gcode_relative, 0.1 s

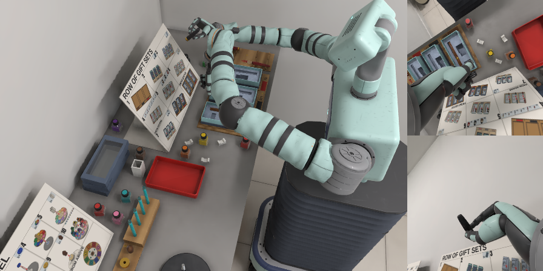R 609 -264 308, 27 96 4, 73 -23 65, 3, tips 13 28 104, 13 49 105, 5 38 53. L 555 -88 232, 79 26 -56, 51 26 82, 0, tips 45 -84 65, 19 -39 47, 4 -38 45. Base. Camera 273 790 1142, 16 -59 -79, -96 -27 0

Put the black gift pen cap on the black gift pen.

T1 G91 G1 X-12.2 Y9.0 Z4.4 A-0.3 B-2.2 C6.1 S0.0
T2 G91 G1 X-0.2 Y-3.4 Z-1.7 A-1.9 B2.4 C-2.5 S0.0
